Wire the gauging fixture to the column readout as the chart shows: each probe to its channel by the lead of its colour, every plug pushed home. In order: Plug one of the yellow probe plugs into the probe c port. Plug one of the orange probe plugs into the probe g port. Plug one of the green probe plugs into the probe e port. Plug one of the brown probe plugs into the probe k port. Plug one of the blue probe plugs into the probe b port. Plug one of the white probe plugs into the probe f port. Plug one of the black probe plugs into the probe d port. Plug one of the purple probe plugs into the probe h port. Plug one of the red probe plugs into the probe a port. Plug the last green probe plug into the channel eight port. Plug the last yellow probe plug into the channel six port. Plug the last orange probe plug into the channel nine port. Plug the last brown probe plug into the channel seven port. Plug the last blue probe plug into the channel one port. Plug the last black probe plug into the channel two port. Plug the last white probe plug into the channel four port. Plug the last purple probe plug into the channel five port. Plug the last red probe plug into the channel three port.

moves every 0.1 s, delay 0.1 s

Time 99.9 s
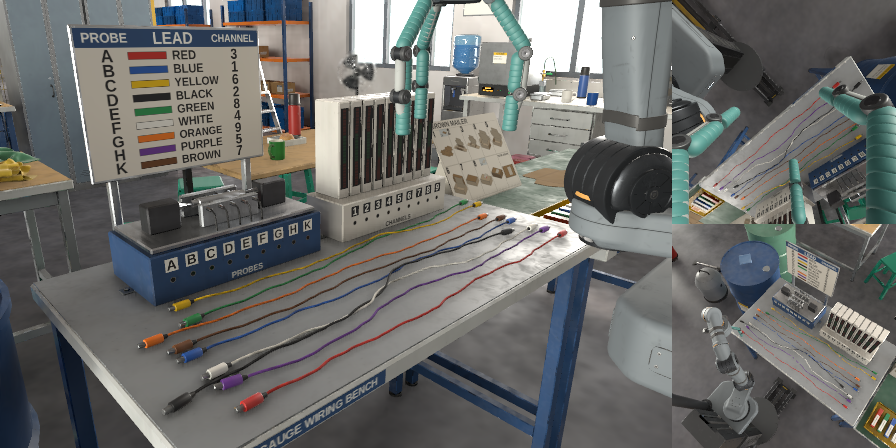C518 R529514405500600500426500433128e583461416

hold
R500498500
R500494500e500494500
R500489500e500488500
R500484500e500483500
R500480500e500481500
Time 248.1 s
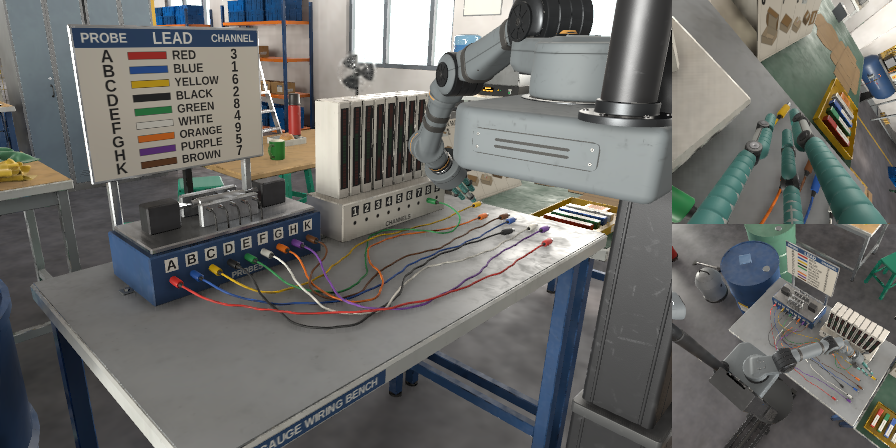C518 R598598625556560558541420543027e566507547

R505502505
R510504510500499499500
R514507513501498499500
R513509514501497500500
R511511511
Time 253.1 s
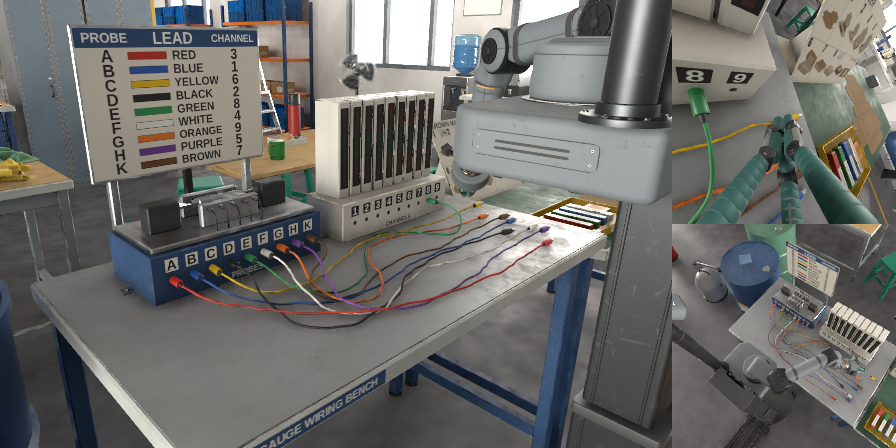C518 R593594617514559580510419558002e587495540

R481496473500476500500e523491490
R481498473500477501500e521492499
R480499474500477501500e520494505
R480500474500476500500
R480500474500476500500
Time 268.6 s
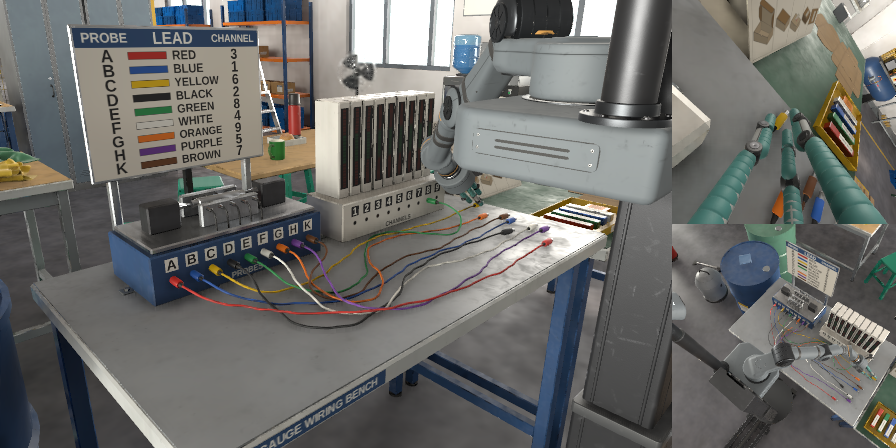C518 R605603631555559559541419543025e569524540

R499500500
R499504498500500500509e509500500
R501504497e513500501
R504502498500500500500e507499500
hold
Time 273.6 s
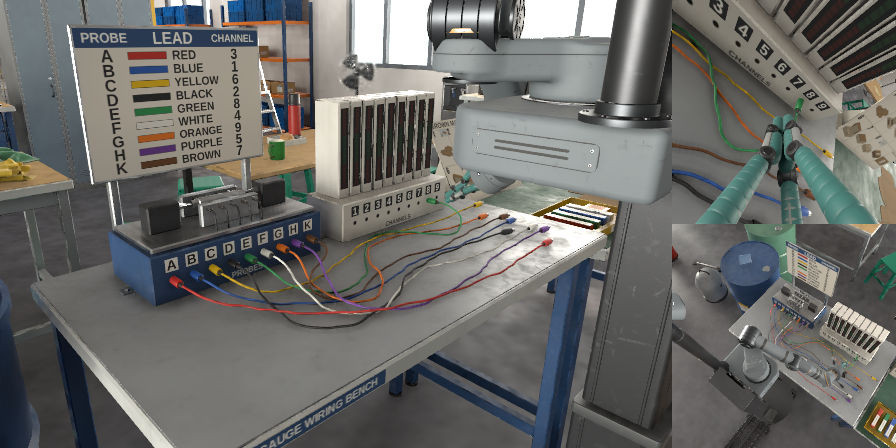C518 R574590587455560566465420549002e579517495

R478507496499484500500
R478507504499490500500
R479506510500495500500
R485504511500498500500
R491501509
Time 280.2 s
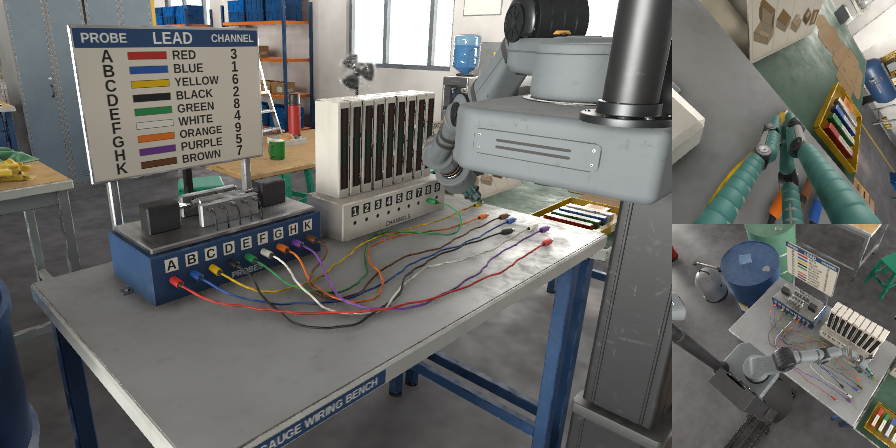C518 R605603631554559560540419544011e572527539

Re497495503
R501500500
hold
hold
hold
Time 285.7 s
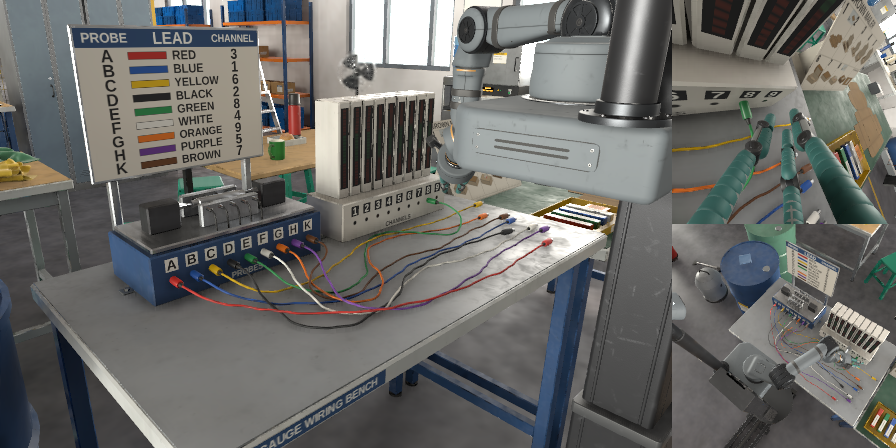C518 R582588611518559579513419558027e573485542

R517506515501524500500
R517507516501523500500
R517509516500521500500
R516511516500516500500
R516514515500511500500
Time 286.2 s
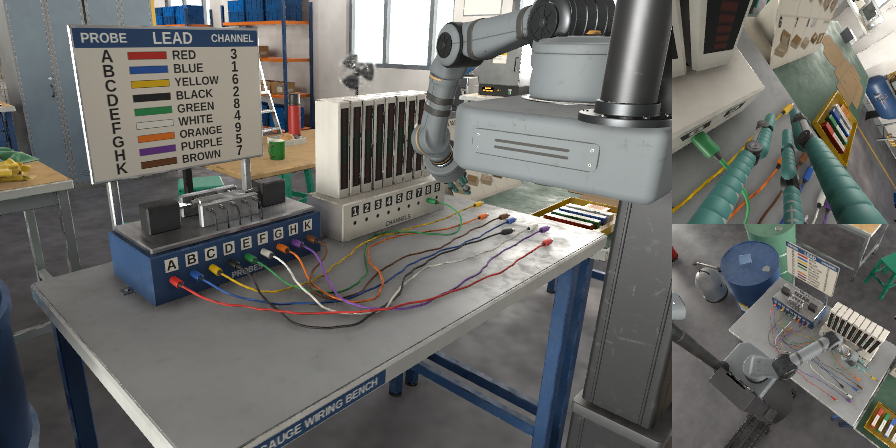C518 R592591620549559564536419546027e565494547

R514514513500506500500
R510512511
R505508507
R502504503
hold
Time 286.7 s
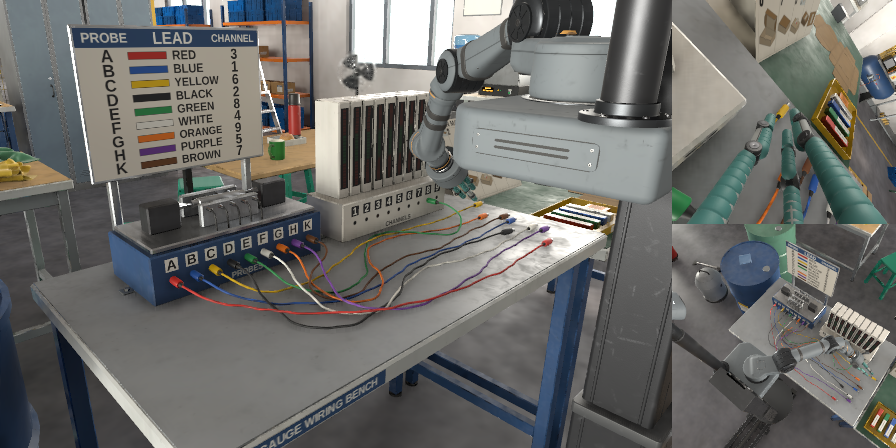C518 R598597625556559558541419543027e566506548

hold
R506502505
R511505510
R514508513
R513510514501499499500
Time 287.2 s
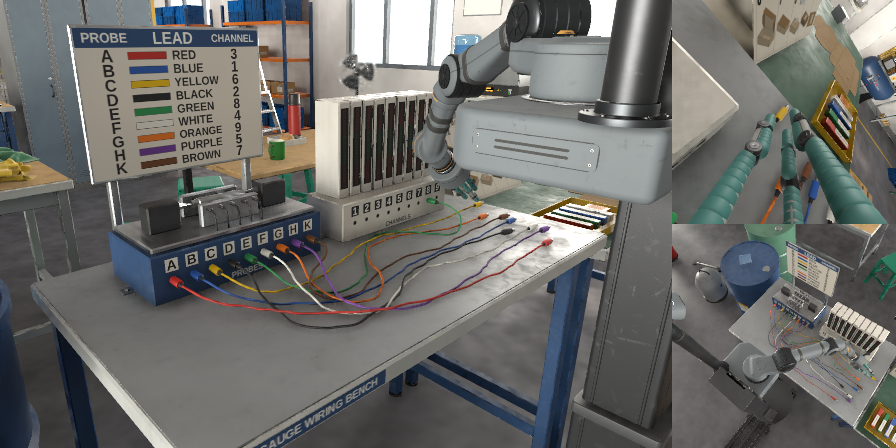C518 R601599628556559558541419543027e568509547

R511510510e505544478
R505507504e501534480
Re499516489
hold
hold
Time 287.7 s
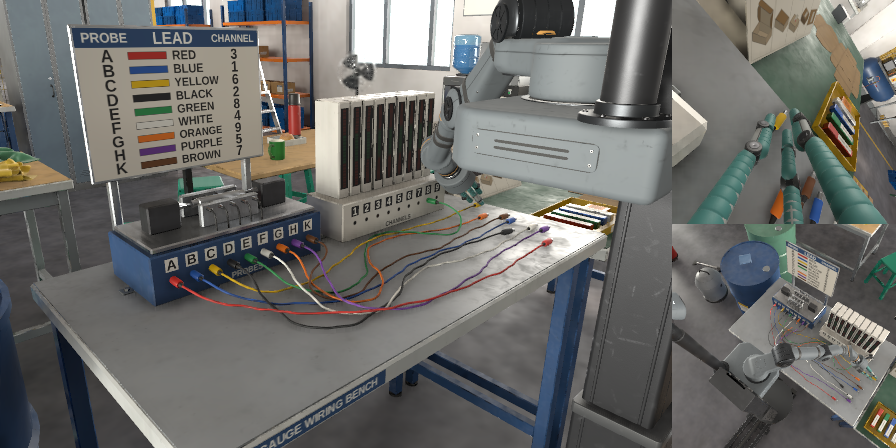C518 R605602631556558559540419543027e570525540

R500497502500499500473e495496500
R500495501e491493501
R499499500500500500500e500496503
R499505499500500500504e511501503
R503505498e513501503
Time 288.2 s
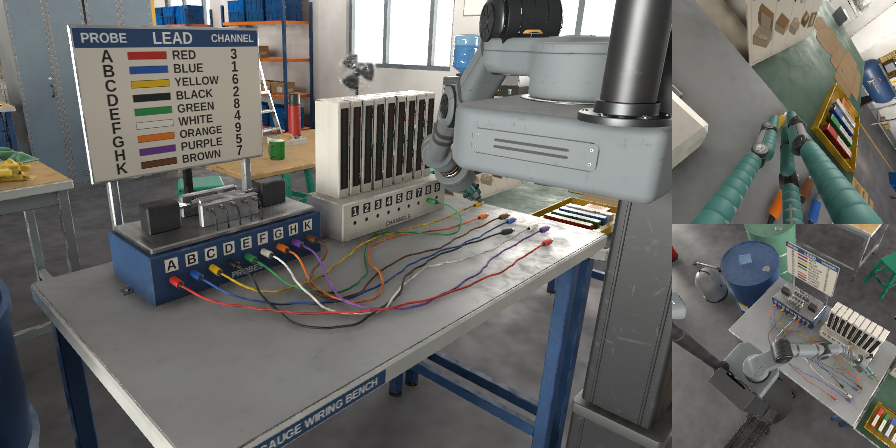C518 R604601632555558560540419543012e568523540

R503503498e507498502
Re502498502
hold
hold
hold
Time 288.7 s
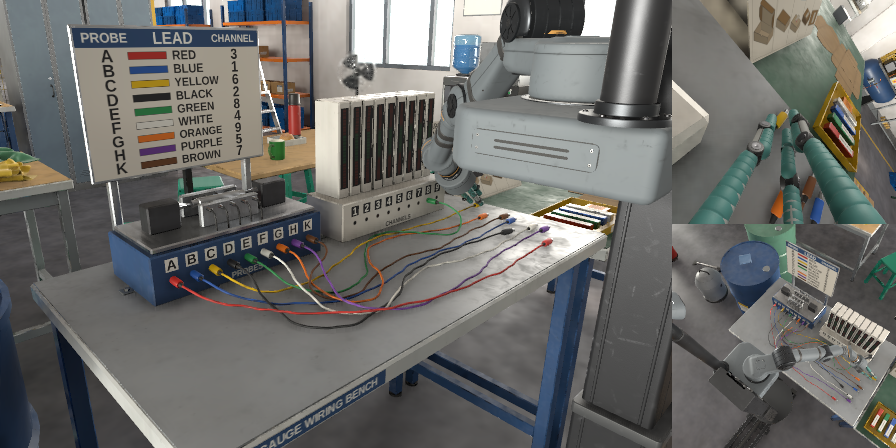C518 R605603631555558560540419543024e572523541

hold
hold
hold
hold
R501494501500500500476
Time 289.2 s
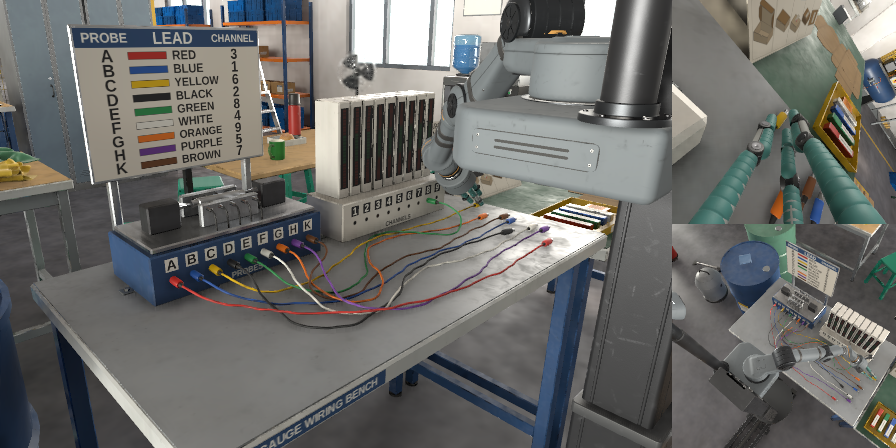C518 R605603631555558560540419543024e572523541

R501490500
R501496499499500501500
R500504499499500501507
R499506500
R499504501
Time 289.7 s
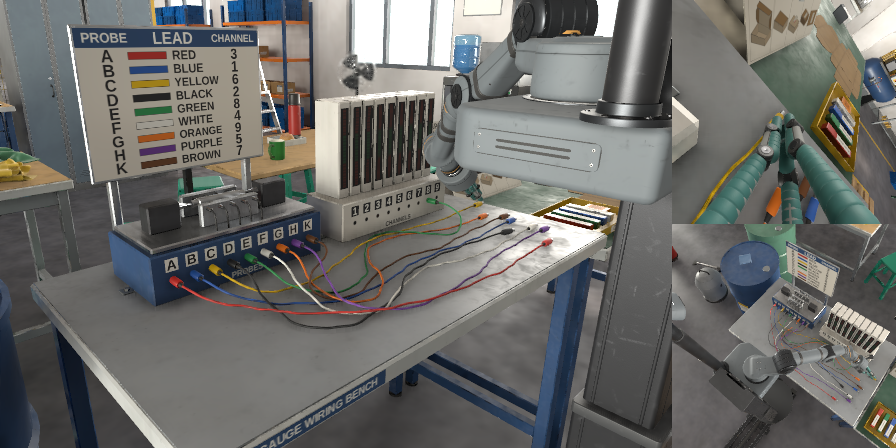C518 R606601631555559559540419543008e573519543

R500504501e492517491
R501505498e486522485
R499503497e490514489
Re497505496
hold
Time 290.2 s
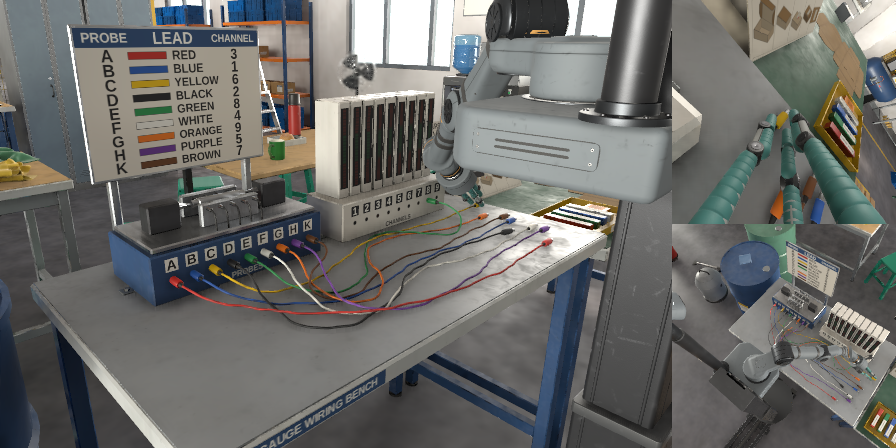C518 R605604631554559559540420544024e569526539

hold
hold
hold
hold
R499497501500498500476
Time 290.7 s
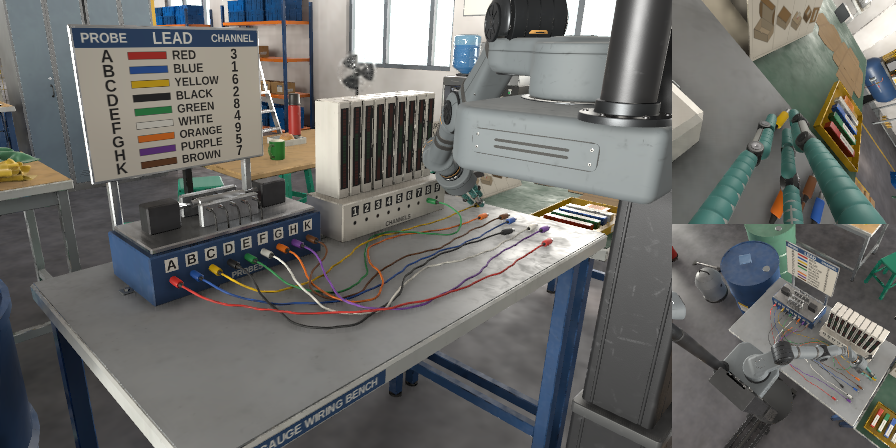C518 R605604631555559559540419543024e569526538

R498493500500496500500
R496490497500496499500e486501486
R495490495501494499500e487497485
R495491493500491500500e490494481
R496490491500489499500e494492479
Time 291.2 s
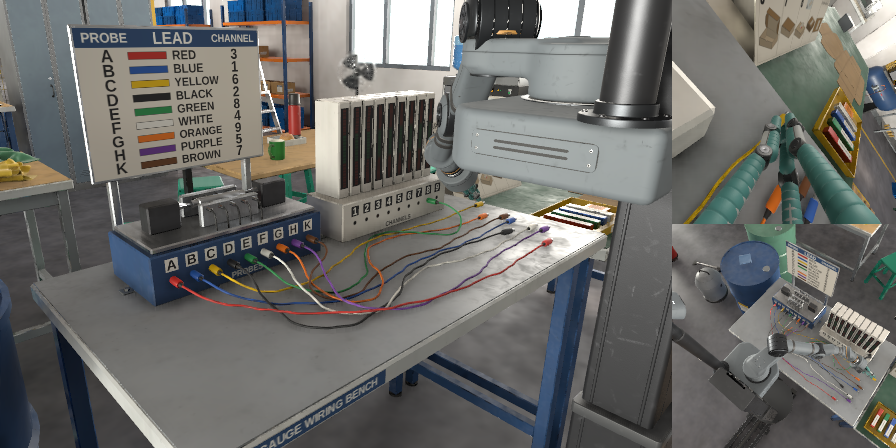C518 R604600630550559563537419546004e564527532

R493490488500487499500
R489491484500484500500
R487490481500482500500
R486490477500480499500
R485492475500478499500
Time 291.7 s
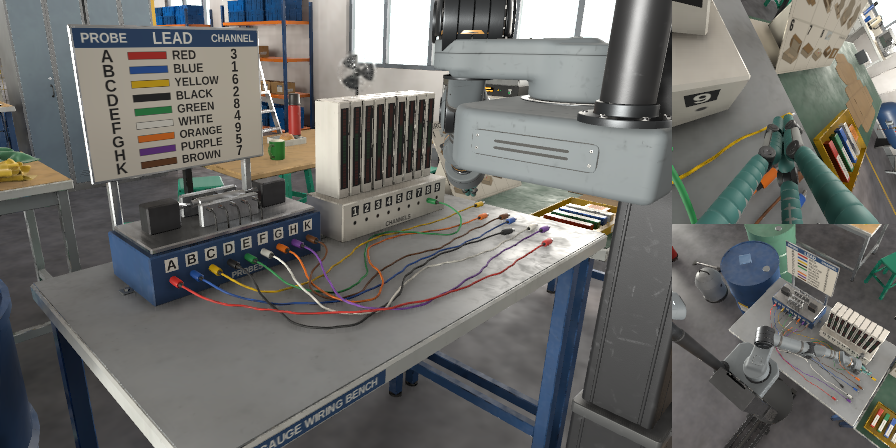C518 R598595623530559575522419555002e563523517

R484494473500477500500
R484495473499477500500e516490474
R483496473499478500500e517488482
R482497473499477501500
R482498473499477501500
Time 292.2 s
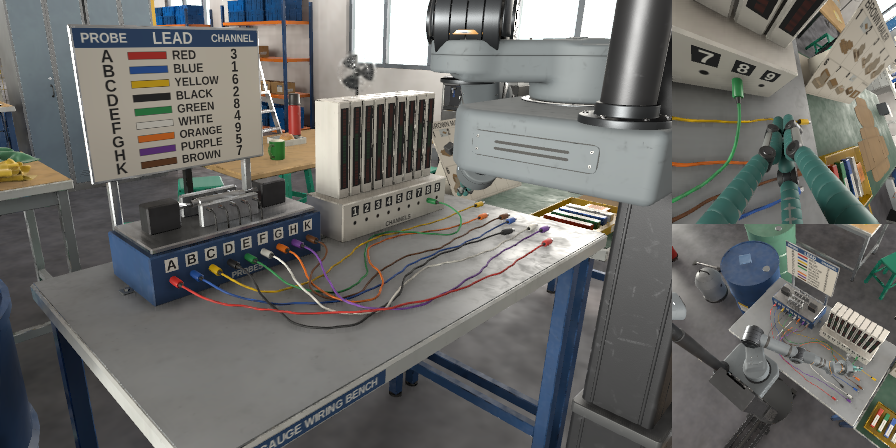C518 R588591608497559580496420559002e569519501

R482500473499477501500
R480500474499477500500
R480501475500477500500
R480502478499477501500
R480503481499477501500
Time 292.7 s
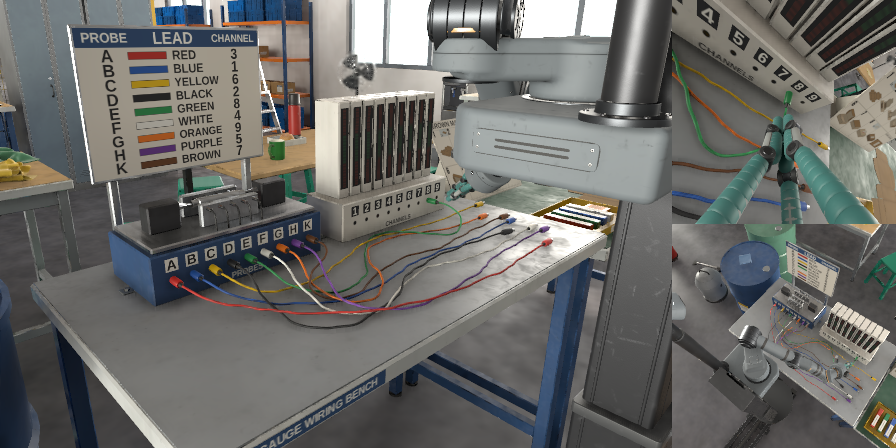C518 R577591593464560572471420553002e577517496

R480504487499479500500
R479505493499482500500
R478505501499488500500
R480505507500493500500
R484503510
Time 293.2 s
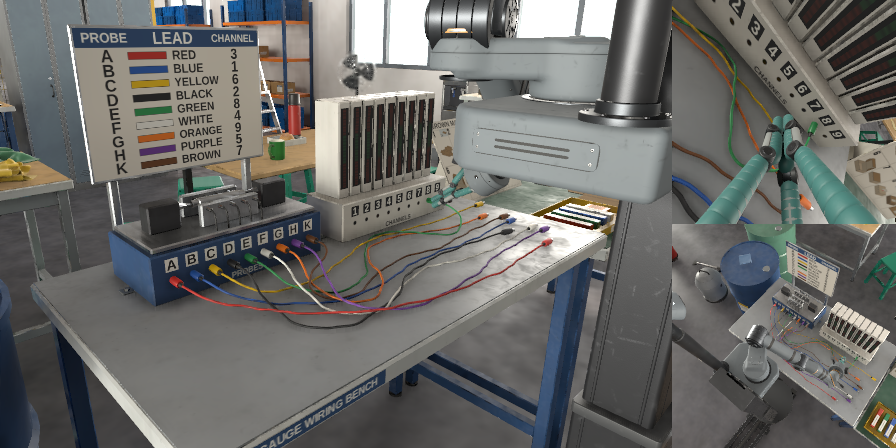C518 R565593587442561554455420541002e580517505

R490501510
hold
R499500502
R500500500
hold
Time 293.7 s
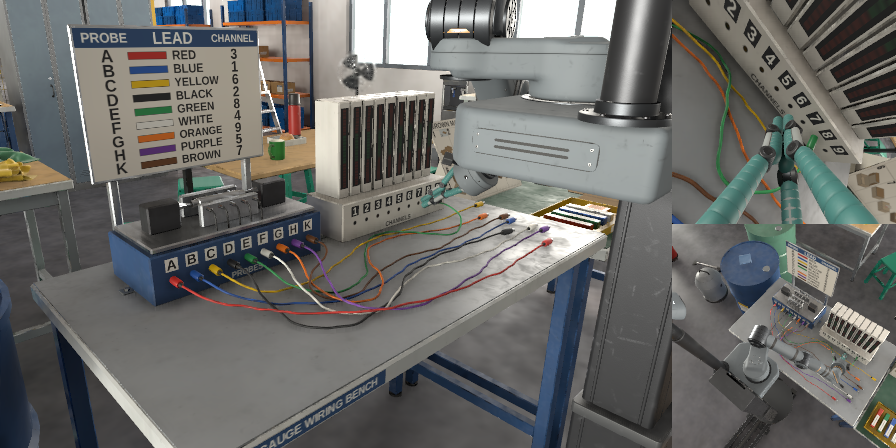C518 R560594591441560553454420540002e578518509

R501498501500501500525
R503492504500502500500
R507487507500505500500
R511488510500511500500
R512492512500517500500
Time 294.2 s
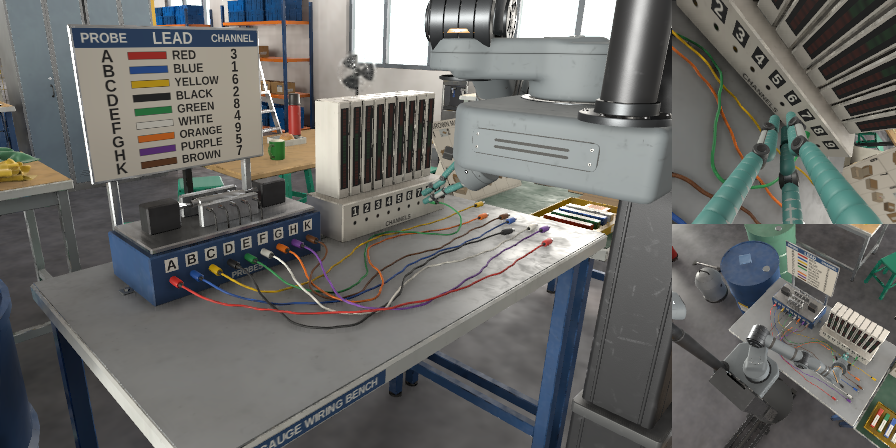C518 R563590593444560557457420542018e578516508

R513494514500521500500
R514496515500523500500
R515497515501524500500
R515498514501524500500
R515499514501524500500
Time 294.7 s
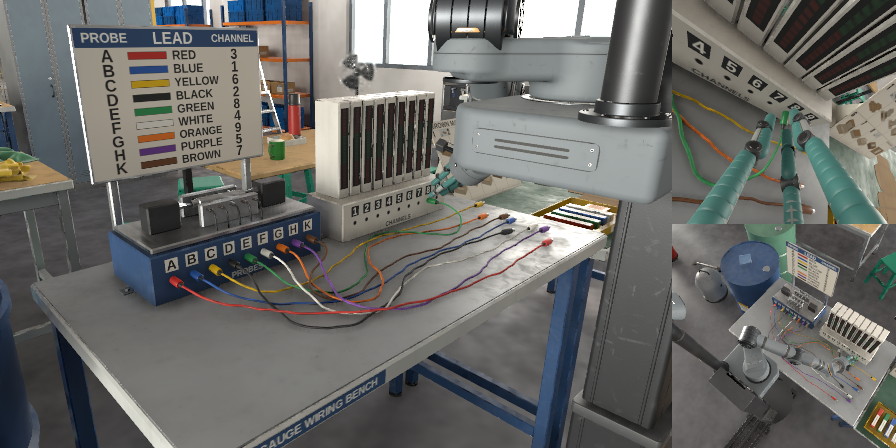C518 R570587601470560574477420556027e572515499

R515500514501525500500
R516501514500525499500
R516501514500524499500
R515501514501524500500
R516503514501524500500
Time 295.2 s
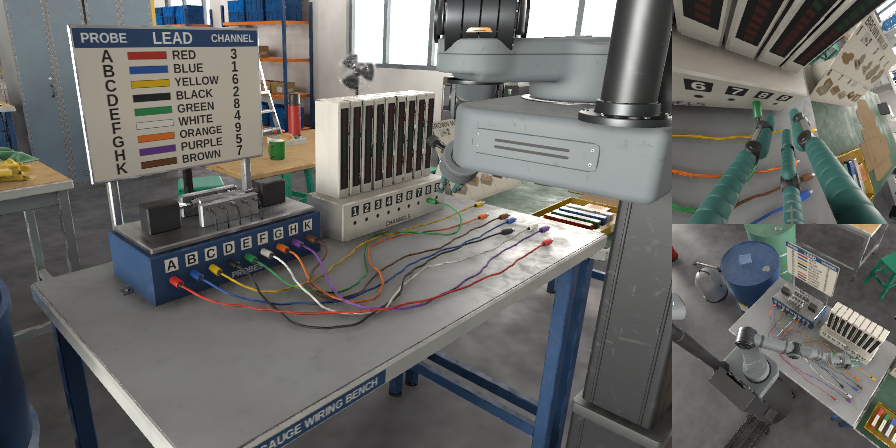C518 R579587608505560580504420560027e562515499

R516503514500524499500
R517504514500524499500
R517506515500524500500
R518507515500524500500
R518509515500522500500
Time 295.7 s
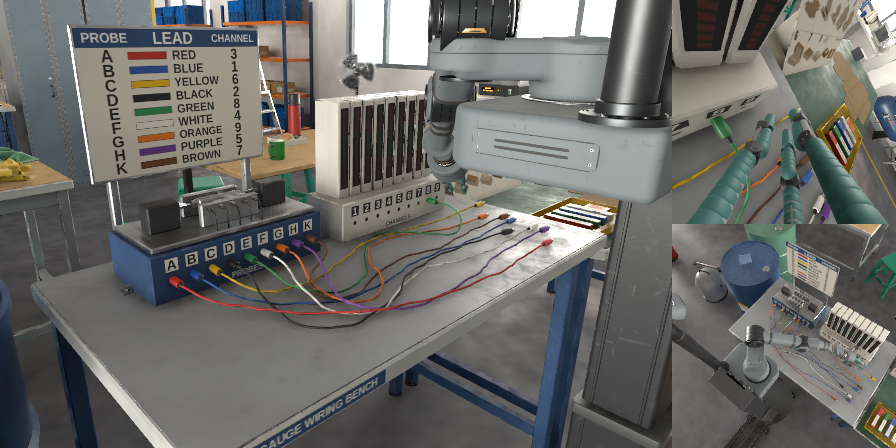C518 R588589616539559570529420552027e553516511

R518511515500519500500
R518513515500513500500
R517515514500508500500
R513514510
R507510507e510502513
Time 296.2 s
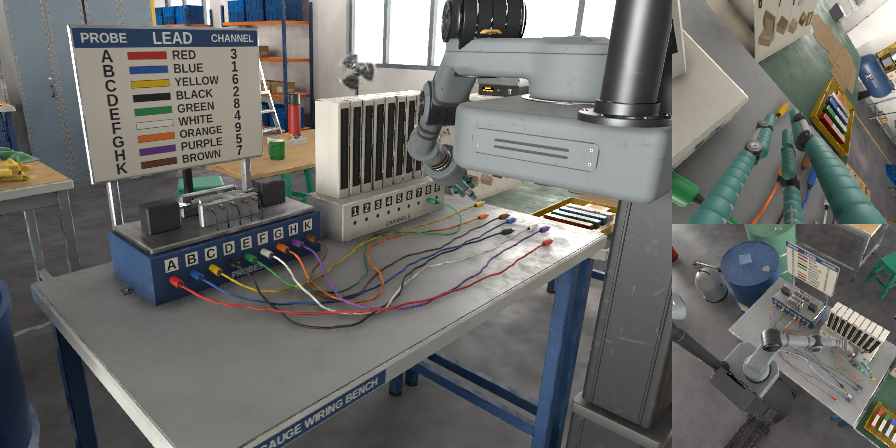C518 R598596624557559557542419542027e554521530

R501505504
hold
hold
hold
hold
R500499500
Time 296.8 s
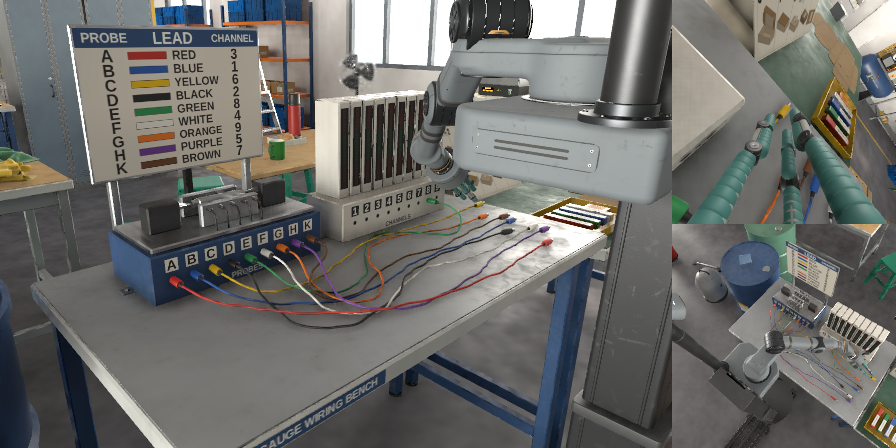C518 R599598625557559558542419542027e557521534

Re498501500
Re497502499
R500500500e497503499
Re496502499
Re496503499
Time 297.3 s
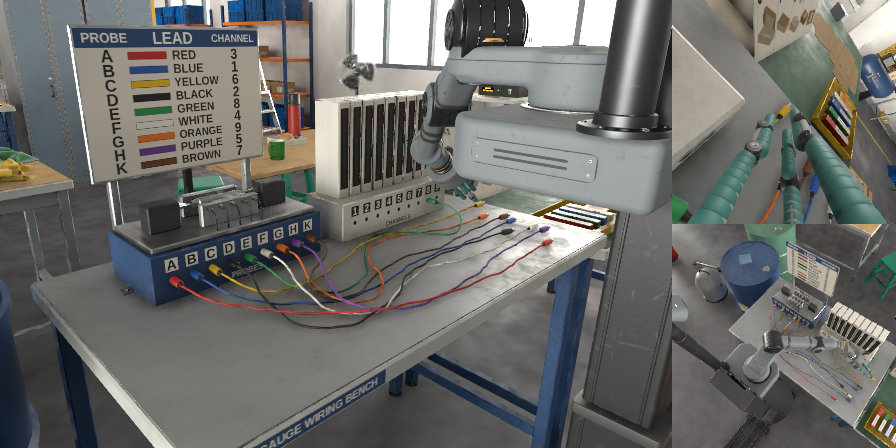C518 R599598625556559558542419542027e556522533

Re496503498
Re496503498
Re497503499
R500499500e497503499
Re498503499
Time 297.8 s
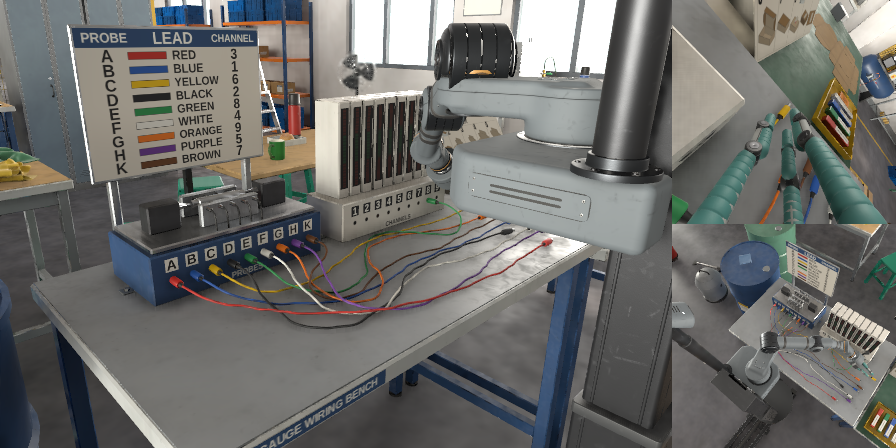C518 R599598625556559558542419542027e554524532

Re498503499
R500500500e498503499
hold
R500500500
Re499502500
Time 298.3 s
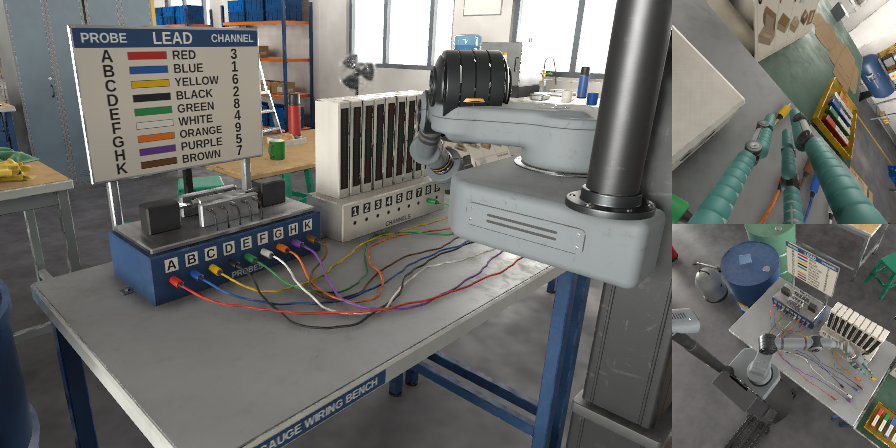C518 R599598625556559558542419542027e553525531

Re500502500
hold
hold
hold
hold
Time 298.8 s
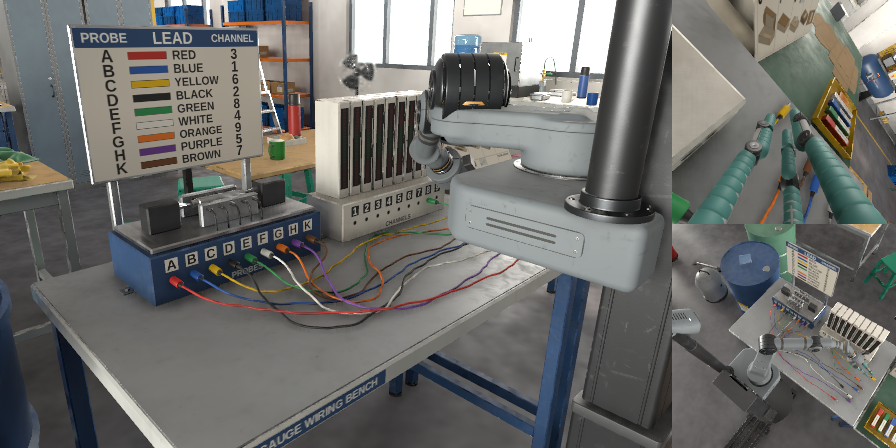C518 R599598625556559558542419542027e553525531

hold
Re501492504
Re501485509
Re502483511
Re503482512
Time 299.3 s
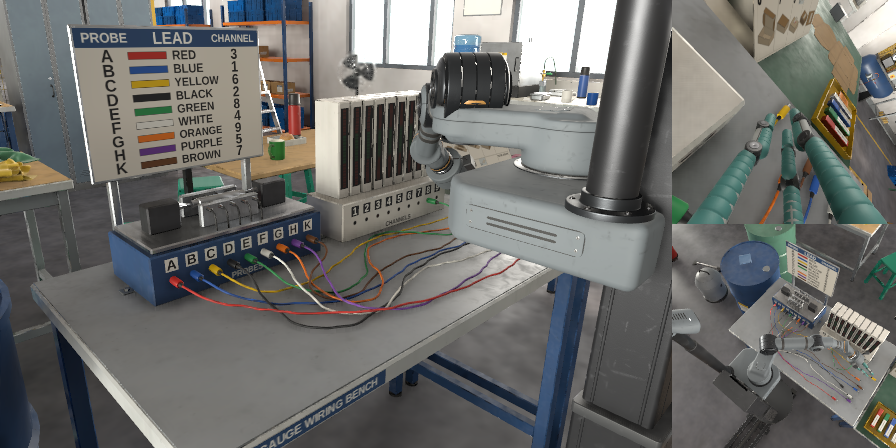C518 R599599625556559558542419542027e553522533

Re503481513
Re504483514
hold
R500499500e504485514
Re506481519
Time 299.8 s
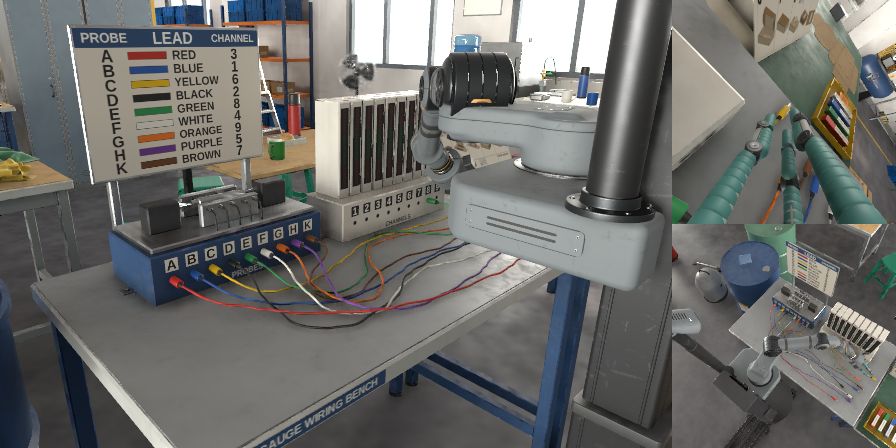C518 R598598625556559558541419542027e555514539

Re506484517
R501501500
hold
hold
hold
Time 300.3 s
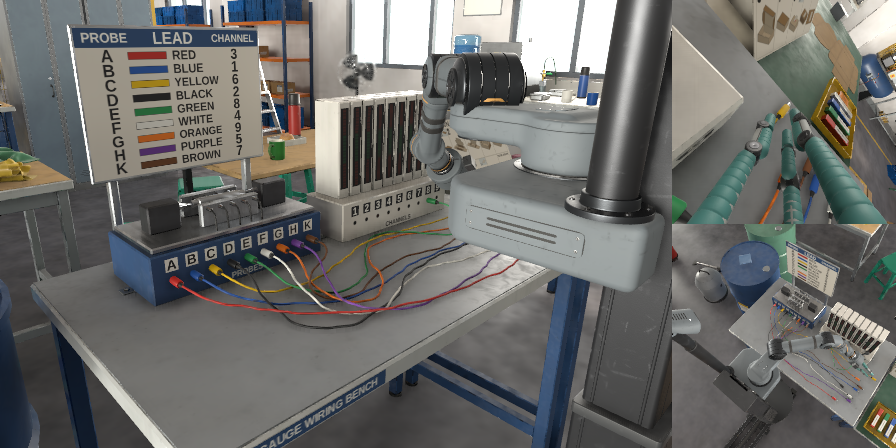C518 R599598625556559558541419542027e557508545

hold
hold
hold
R505502504
R511504509
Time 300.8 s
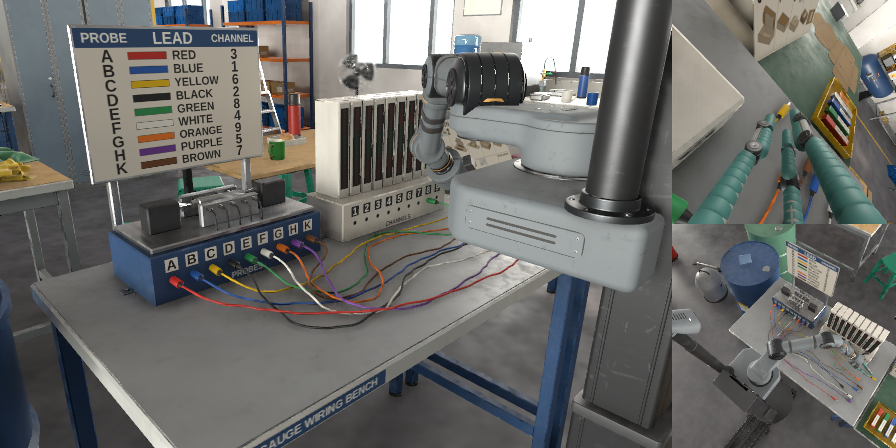C518 R599598625556559558542419542027e557508545

R515507512
R514509513
R511511511500499500500
R507511508
R504509504
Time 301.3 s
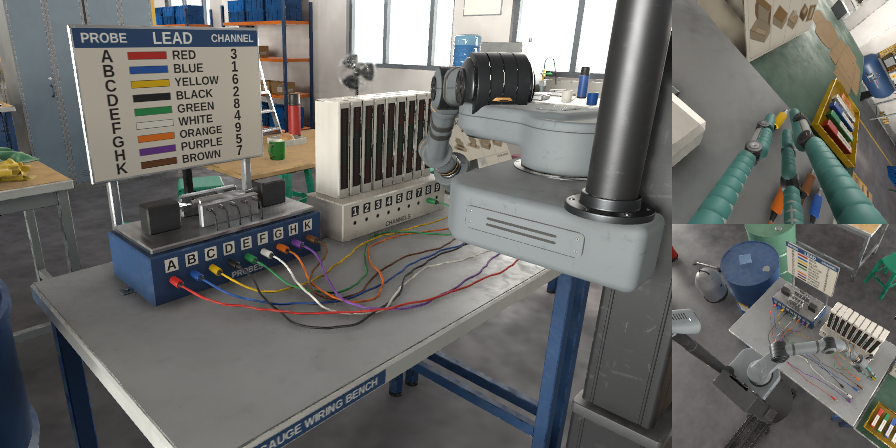C518 R606603631557559557541419542027e563515548

R501508502
hold
R500503500500500500473
hold
R499503499500500500500
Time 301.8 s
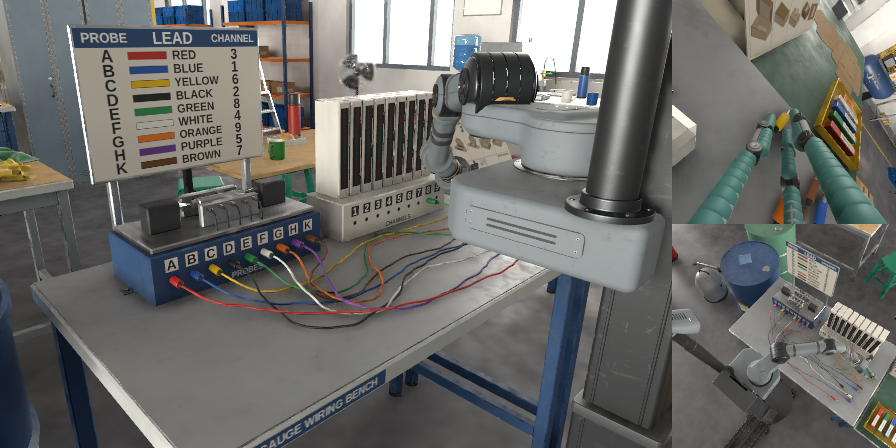C518 R606605632556559558541419542024e564519548

hold
hold
hold
R501499500
R501492499
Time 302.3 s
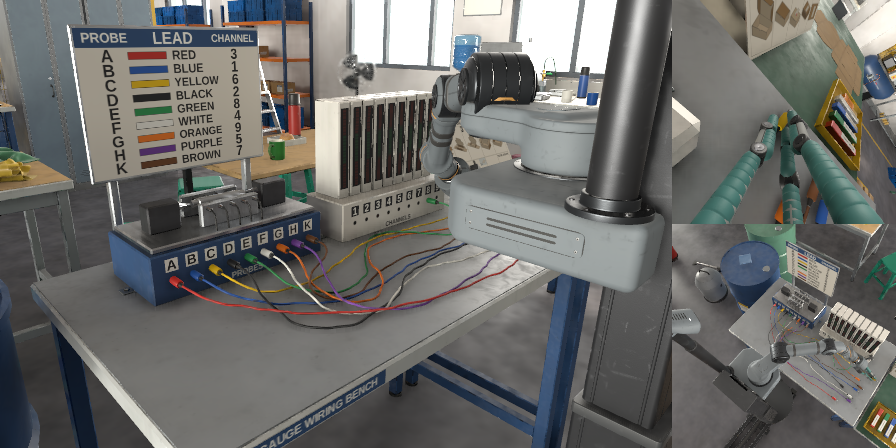C518 R606606632557559558541419542018e564519548

R503483498
R505477496
R506477494
R504486495
hold
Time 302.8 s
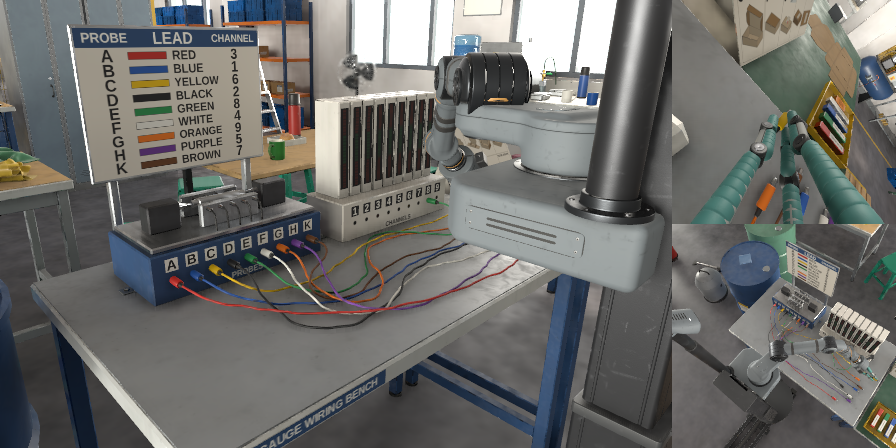C518 R608596630556559558541419542018e564509547

hold
hold
hold
hold
hold
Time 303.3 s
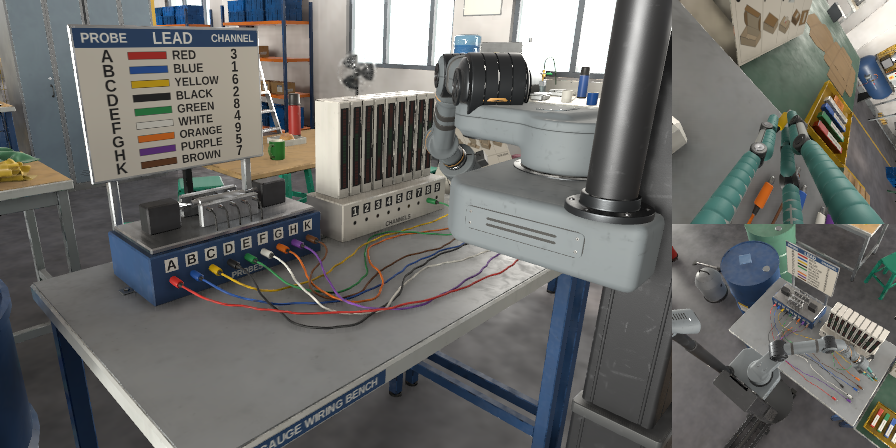C518 R608596630557559558541419542018e564508547

R498494500500497500500
R496488498500493500500
R493485493500488500500
R489486487500484500500
R485489482500481500500
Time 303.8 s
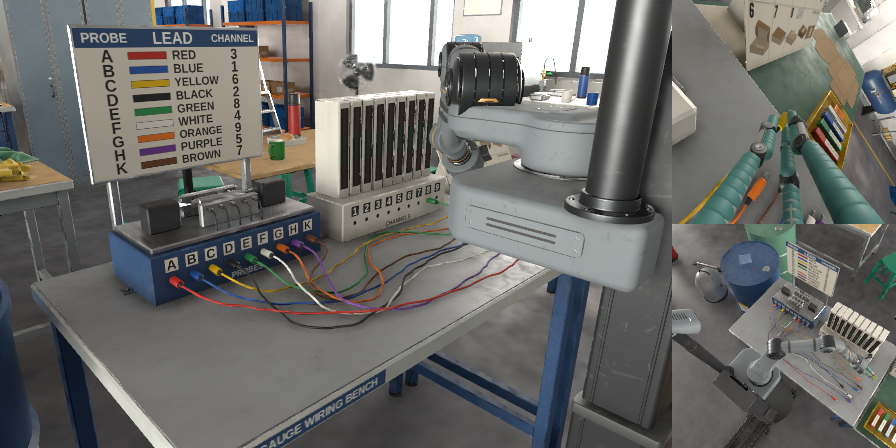C518 R606591628548559565535419547018e565502544

R483492479500479500500
R482495477499478500500
R481497476499477500500
R479499475499476500500
R478501475499476500500
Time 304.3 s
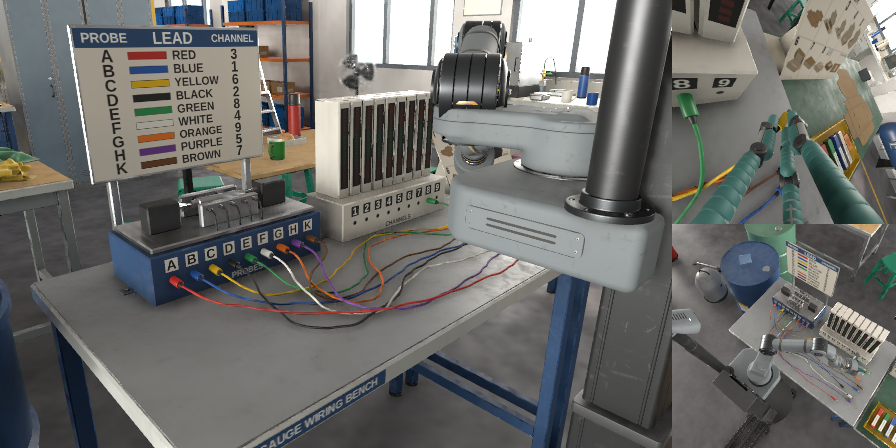C518 R596587615519559578513419558018e571492531

R477502475500476501500
R477503474500476501500
R478503474500476501500
R478505474500476501500
R477506475500476500500
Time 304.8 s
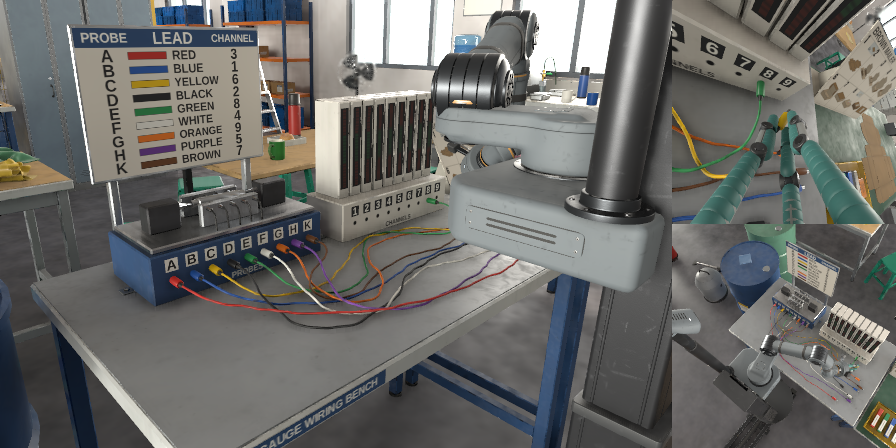C518 R584588601484559579488420558018e584488526

R477506477500476500500
R476508479500476500500
R476509482499477500500
R476509487500479500500
R477509492500481500500
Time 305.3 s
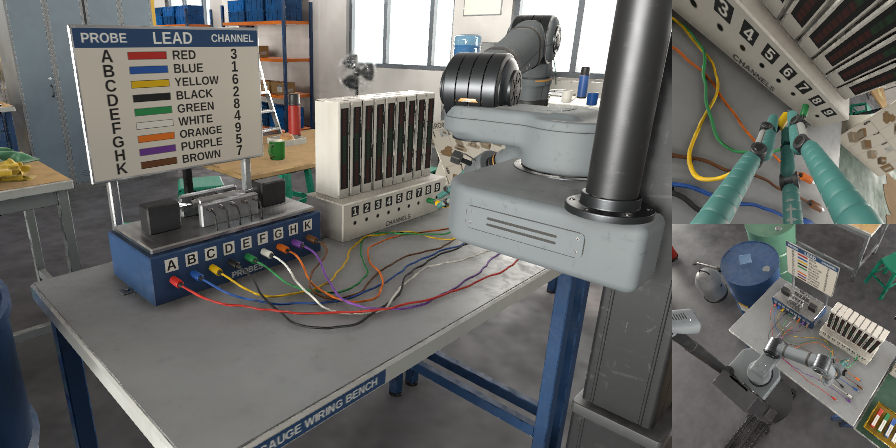C518 R571592589453560565464420548018e596490528

R477508500500487500500
R479507507500493500500
R482505510500497500500
R488502510
R494500506
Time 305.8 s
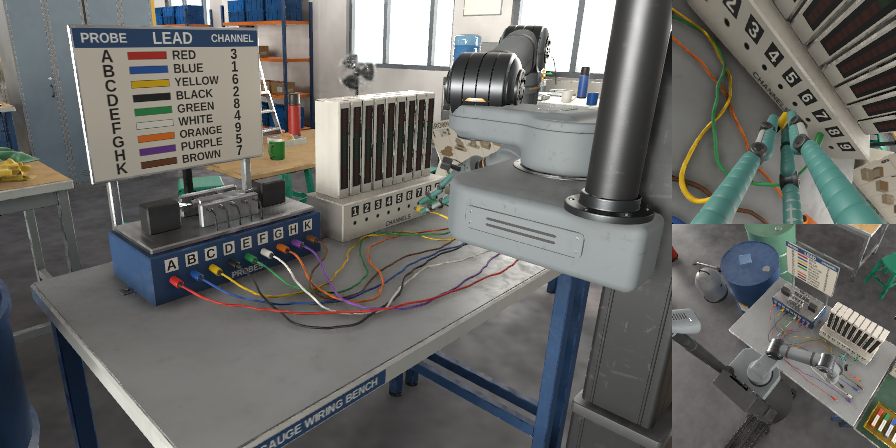C518 R559596590442560555457420542018e594494535

hold
hold
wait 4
R498499502
R496499504
R495499505
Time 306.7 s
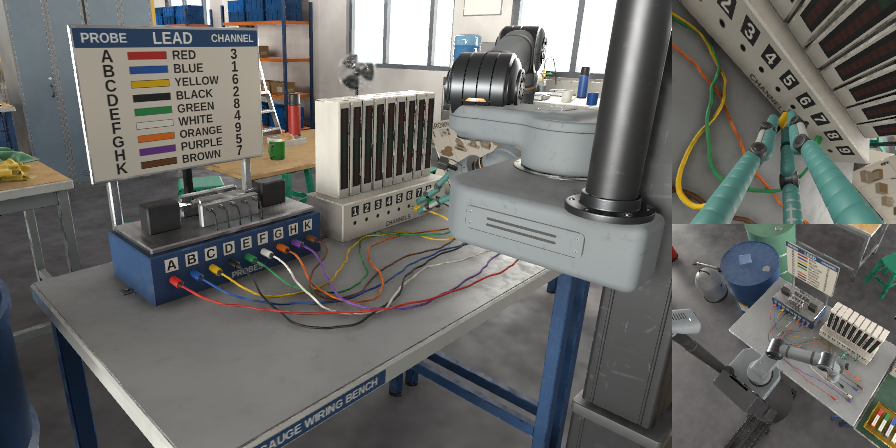C518 R558596592443560556457420542018e592495535

R496500505
R496500504
R496500504
R495500506
R493500507
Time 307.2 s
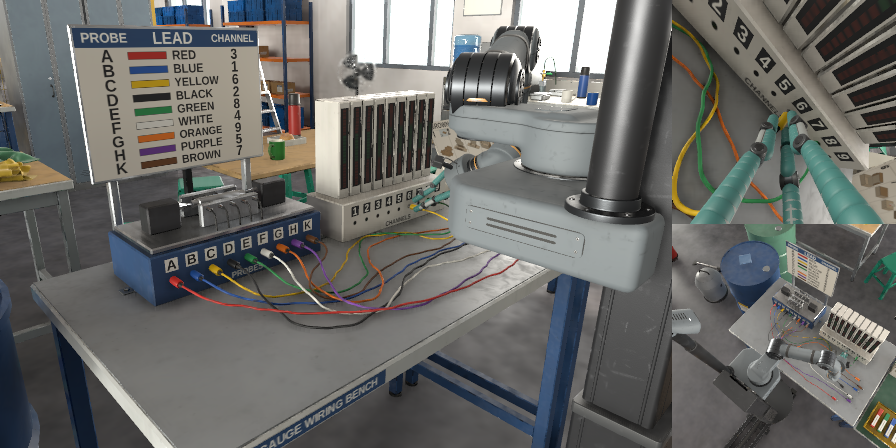C518 R556596594443560556457420542018e590495536

R492500508
R490500509
R491500508
R494500505
R497499502
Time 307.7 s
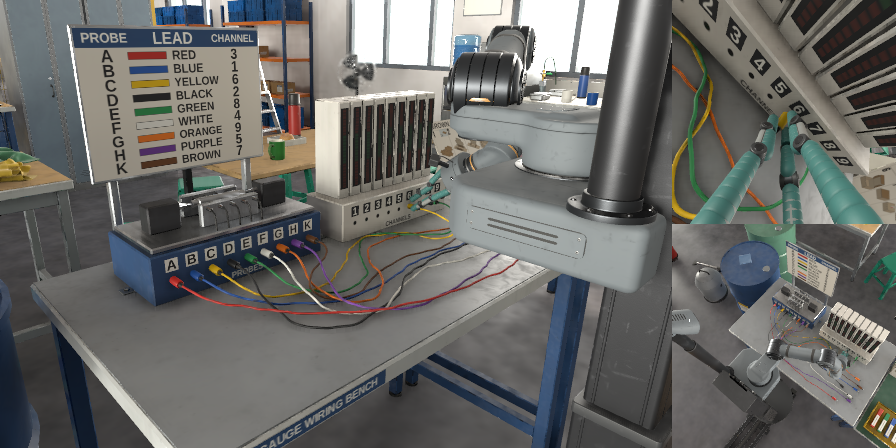C518 R555596596444561555456421543018e588494538

R500499498
R501499497e502503495
hold
hold
hold
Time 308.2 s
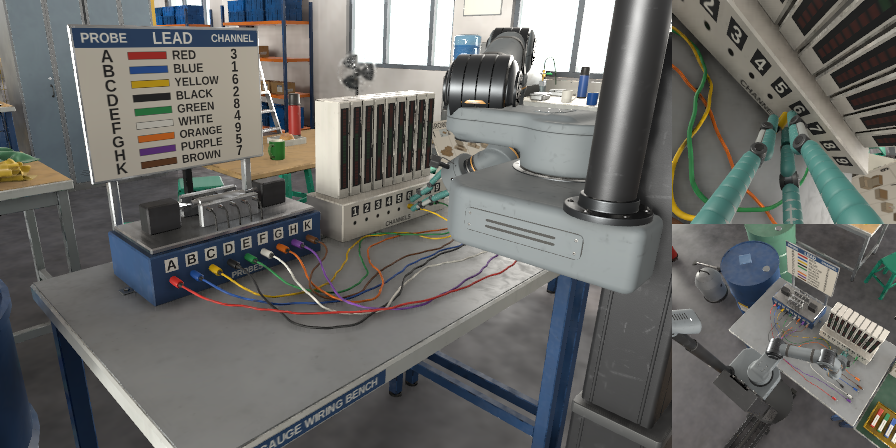C518 R555596596443560556457420542018e588495536

hold
hold
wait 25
R500499499
R499500500500500500515
R499500500500500500509
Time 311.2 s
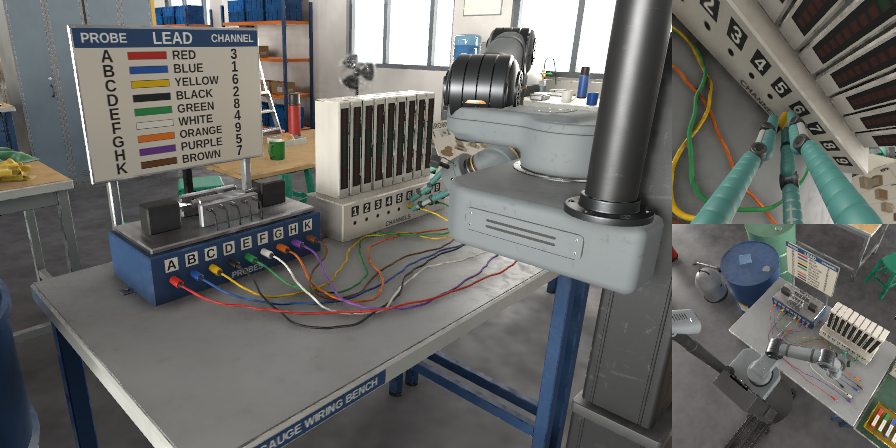C518 R555596596443560556457420542018e588495536

hold
R500500500
R501499499
R506493494
R512486489500501500500
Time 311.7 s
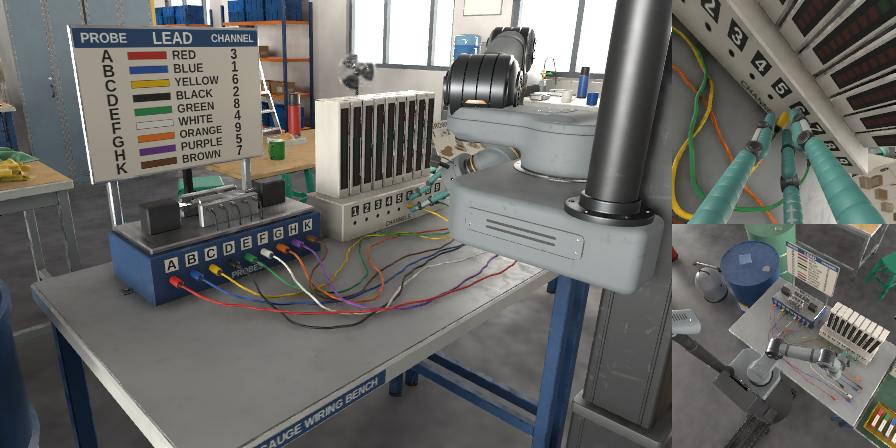C518 R555595595443560556457420542027e588495536

R518481486500507500500
R519480487500514501500
R517483490500520501500
R515487494500523500500
R514491497500524500500
